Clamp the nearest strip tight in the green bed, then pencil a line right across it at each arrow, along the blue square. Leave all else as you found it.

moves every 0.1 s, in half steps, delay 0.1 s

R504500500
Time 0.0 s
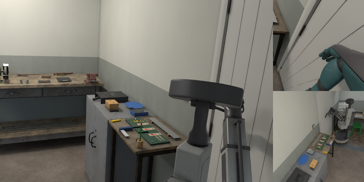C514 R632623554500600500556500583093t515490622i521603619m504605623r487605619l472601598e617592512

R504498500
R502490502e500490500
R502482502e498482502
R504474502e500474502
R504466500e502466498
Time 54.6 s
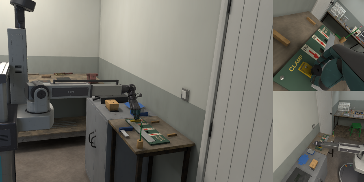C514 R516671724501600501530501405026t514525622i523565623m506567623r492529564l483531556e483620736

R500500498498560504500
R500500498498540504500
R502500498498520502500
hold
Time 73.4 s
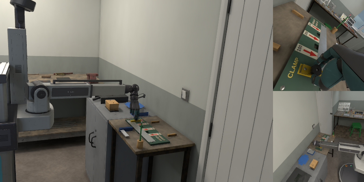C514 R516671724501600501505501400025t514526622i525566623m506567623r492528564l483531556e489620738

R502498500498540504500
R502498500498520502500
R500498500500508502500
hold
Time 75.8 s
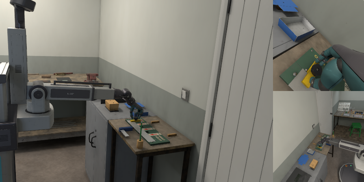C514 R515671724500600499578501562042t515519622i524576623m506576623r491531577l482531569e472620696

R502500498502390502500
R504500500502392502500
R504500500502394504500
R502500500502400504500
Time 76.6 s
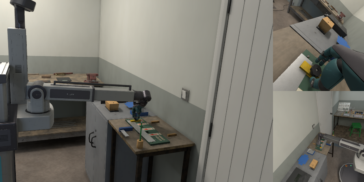C514 R516671724501600500450500587042t515519622i524576623m506576623r491532578l482532570e508620695

R500500500500478502500t500508500i500490500m500491500
R502498500500488502500t500511500i500492500m500489500
Rt500508500i500492499m500494500
Rt500500499i500496499m500499499
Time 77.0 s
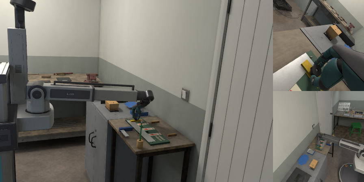C514 R516671724500600501436499577028t515524622i524568623m506568623r491532578l482532570e512620698

Rt501513496i499490498m499492497r500499498l501500499
Rt503527489i498484496m499486494r500499496l502499497
R500500498500508500500t504536484i497479494m499482492l502499496
R500500498500518500500r500499496l502499496
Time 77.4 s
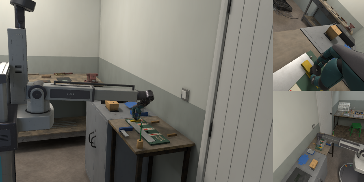C514 R516671724500600501436499576026t516525622i524566623m506567623r491531577l482532569e513620698

R502500500500538500500i496479494m499482492r500499496l502500496
R502500500498558500500r500499496l501499496
R500500500498584500500r500499496l501499496
R502500500500602500500r500499496l501500496
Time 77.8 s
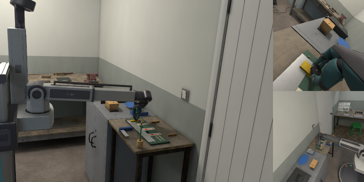C514 R515671724499600500458500591024t515526622i524565623m505566623r492530573l484530563e507620694

R502500498500612498500m501482492r500499496
R502500498500612498500r500499496
R500500498500612498500r500499496l500500498
R500500498498612500500
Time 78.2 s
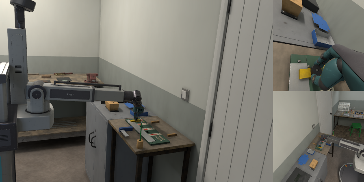C514 R516671724499600500533500594025t515526622i523565623m506567623r492529569l484530559e486620690

R500500498498610500500r500500496l500501499
R500500496498608498500
R500500496498592498500
R500500498498574498500
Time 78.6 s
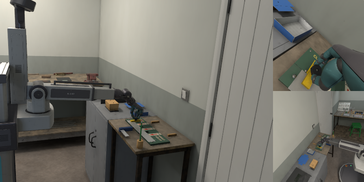C514 R516671724499600501591500541025t514527622i524565623m507567623r492528565l483531557e469620700

R500500496496558500500
R500500496496548500500
R500500496498542502500
R498500496498542502500
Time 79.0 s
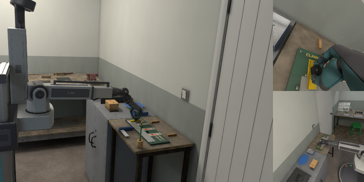C514 R516671724500600501600500497024t513527622i524565623m507567623r492528565l483531557e465620710

R498498496496542502500
R498498496496542502500
R498500496498542502500t509533485m498479491r500500497
R498500496498542502500
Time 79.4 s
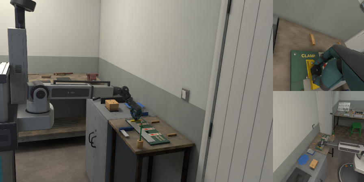C514 R516671724500600501595500468024t511527621i524565623m507568623r492528565l483531557e466620717

R498498496498542502500
R498498496498542502500
R498498496498542502500t512533485
R498498496498540502500
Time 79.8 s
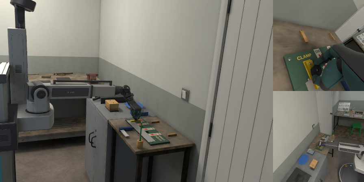C514 R516671724501600501582500442024t511527621i524565623m506568623r492528564l483531556e469620724

R496498496498532502500
R496498496498522504500
R496498496498516504500t514533485i496479494
R496498496498516502500
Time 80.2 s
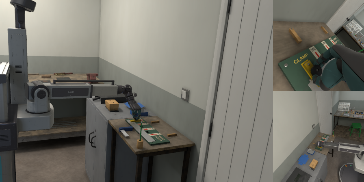C514 R516671724501600501568500427023t510527621i525564623m506568623r492528564l483531556e473620729

R496498496498516502500
R496498496498516502500t515534484
R496498496498516502500
R496498496498516502500
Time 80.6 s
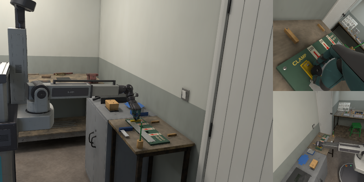C514 R516671724501600501560500420023t510527621i525563623m506568623r492528564l483531556e475620731

R496498496500518504500t516535484
R494498497500518504500
R494498497498516502500t517535483
R494498497498516502500
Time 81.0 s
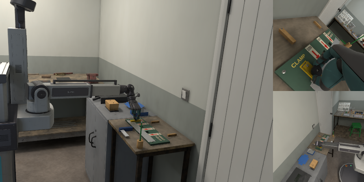C514 R516671724501600501551501414023t511527621i525563623m506568623r492528564l483531556e477620732

R494498497498516502500
R494498497498518502500
R500498498500500500500t518535483
hold
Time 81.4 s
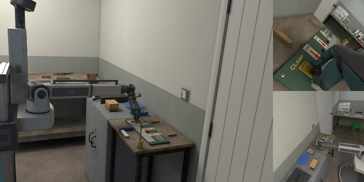C514 R516671724501600501543500410023t511527621i525563623m506568623r492528564l483531556e479620734

hold
hold
Rt508532484i495481493m499479490
R498498498500500500500t490518491i497486495m500484493
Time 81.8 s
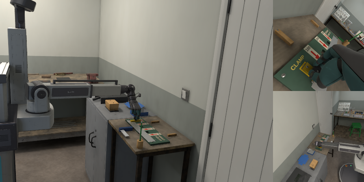C514 R517671724502600501546500411008t530539617i524559622m506565623r492528564l483531556e479620733

Rt489503500
R494496505t491506499i499485495m500485494
Rt491508497i498483494m500483493
hold
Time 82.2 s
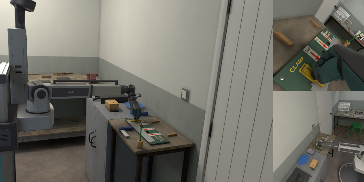C514 R518671723502600501546500411000t529552612i522558622m506562622r492528564l483531556e479620733

R493498507500498502500t492504499i499486495m500485494r500501500l500500502
R489498507500494502500t490490505i501500500m499497498r500500503l500501504
R489498507498490504500t488474508i501513502m499509500r499502510l500500510
R489498509498486504500t487466508i500516501m500514500r499501508l499501513
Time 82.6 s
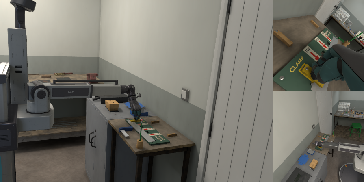C514 R518671723502600501547500412000t529552613i523558622m508562623r492529565l483531558e479620732

R491496507500484502500t485462508i500513501m499515500
R490500503500486502500t483459508i500509500m499508500r500501503
R494496501500490502500t484461506i501504499m499502500r500501503
R498480500t486467504r500501503
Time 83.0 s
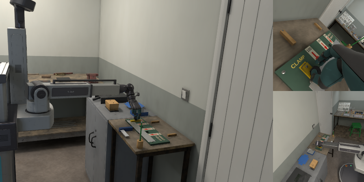C514 R517670724502600501556500417029t520531617i523574623m507577623r492530575l481532569e476619732

R497460488t498492501i500498499m500497500
R489454473498502500500t505506501i500498500
R479466448498508500500
R466482417498512502500t504509500
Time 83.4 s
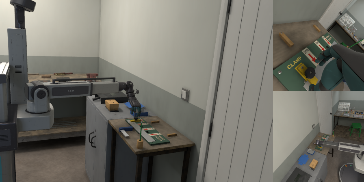C514 R515663722501600501557500418053t511506622i524574622m506575623r492531578l481532570e474613729

R456496398498514502500t502509499
R453502392498516502500t501506500
R453502394498516502500t500504500
R455502392498516502500t500504500
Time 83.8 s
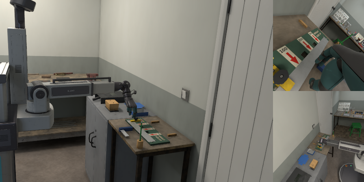C514 R506661703500600500548500413042t515517622i524574623m506574623r492531578l481532570e467611714

R460502405498514500500t500502500i500499500m500499500
R469502429498510500500t501511498i499494500m500494499r500499497l501500498
R481502456498506502500t500502500i500500501m500500501r499500500l501500500
R494502480i500502500
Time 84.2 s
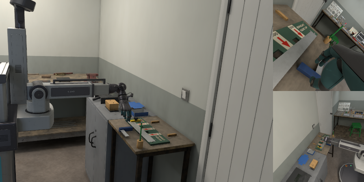C514 R497661683500600500540500408036t515521622i523572623m506573622r492531578l482532570e460612698

Rm500503501
hold
Rt500499500
R502500500
